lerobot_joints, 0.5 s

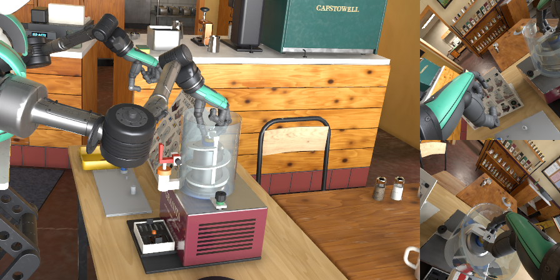R joints 78 27 -68 96 -136 87 -119, 559 -38 328, 3 0 -100, 100 1 3, 18, tips 15 32 124, 23 65 125, 7 65 125, -10 43 56, -22 41 51. L joints 47 65 -32 133 50 -86 52, 453 222 360, 13 -1 -99, -99 0 -13, 30, tips 16 -16 107, 16 -78 107, 6 -43 75, -10 -40 66, -21 -39 60. Torso joints 334. Base. Camera 117 -1238 790, 32 88 -36, 95 -32 8
{"right_j1.pos": 77.7, "right_j2.pos": 27.2, "right_j3.pos": -68.3, "right_j4.pos": 96.4, "right_j5.pos": -136.0, "right_j6.pos": 87.3, "right_j7.pos": -119.4, "right_grip.pos": 19, "right_thumb_x.pos": 14.9, "right_thumb_y.pos": 32.0, "right_thumb_z.pos": 124.1, "right_index_x.pos": 23.5, "right_index_y.pos": 65.1, "right_index_z.pos": 125.3, "right_middle_x.pos": 7.2, "right_middle_y.pos": 65.3, "right_middle_z.pos": 125.1, "right_ring_x.pos": -10.3, "right_ring_y.pos": 42.8, "right_ring_z.pos": 55.7, "right_little_x.pos": -21.8, "right_little_y.pos": 41.4, "right_little_z.pos": 50.6, "left_j1.pos": 46.6, "left_j2.pos": 64.8, "left_j3.pos": -32.0, "left_j4.pos": 132.6, "left_j5.pos": 50.2, "left_j6.pos": -85.8, "left_j7.pos": 51.6, "left_grip.pos": 31, "left_thumb_x.pos": 15.8, "left_thumb_y.pos": -16.0, "left_thumb_z.pos": 106.9, "left_index_x.pos": 15.9, "left_index_y.pos": -78.2, "left_index_z.pos": 107.2, "left_middle_x.pos": 6.5, "left_middle_y.pos": -43.5, "left_middle_z.pos": 74.5, "left_ring_x.pos": -9.8, "left_ring_y.pos": -40.0, "left_ring_z.pos": 66.2, "left_little_x.pos": -21.1, "left_little_y.pos": -39.2, "left_little_z.pos": 59.7, "t1.pos": 333.7, "forward.pos": 0.0, "left.pos": 0.0, "turn_left.pos": 0.0}

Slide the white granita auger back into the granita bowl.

{"right_j1.pos": 76.9, "right_j2.pos": 27.5, "right_j3.pos": -68.9, "right_j4.pos": 96.6, "right_j5.pos": -136.7, "right_j6.pos": 86.5, "right_j7.pos": -119.0, "right_grip.pos": 3, "right_thumb_x.pos": 17.2, "right_thumb_y.pos": 56.7, "right_thumb_z.pos": 114.3, "right_index_x.pos": 21.9, "right_index_y.pos": 51.6, "right_index_z.pos": 121.5, "right_middle_x.pos": 5.7, "right_middle_y.pos": 53.9, "right_middle_z.pos": 120.6, "right_ring_x.pos": -10.4, "right_ring_y.pos": 43.0, "right_ring_z.pos": 55.3, "right_little_x.pos": -21.4, "right_little_y.pos": 41.4, "right_little_z.pos": 50.7, "left_j1.pos": 46.6, "left_j2.pos": 64.8, "left_j3.pos": -32.0, "left_j4.pos": 132.7, "left_j5.pos": 50.2, "left_j6.pos": -85.9, "left_j7.pos": 51.6, "left_grip.pos": 32, "left_thumb_x.pos": 15.7, "left_thumb_y.pos": -15.7, "left_thumb_z.pos": 106.7, "left_index_x.pos": 15.8, "left_index_y.pos": -78.0, "left_index_z.pos": 107.2, "left_middle_x.pos": 6.5, "left_middle_y.pos": -43.5, "left_middle_z.pos": 73.9, "left_ring_x.pos": -9.8, "left_ring_y.pos": -40.0, "left_ring_z.pos": 66.2, "left_little_x.pos": -20.9, "left_little_y.pos": -39.1, "left_little_z.pos": 59.5, "t1.pos": 333.8, "forward.pos": 0.0, "left.pos": 0.0, "turn_left.pos": 0.0}
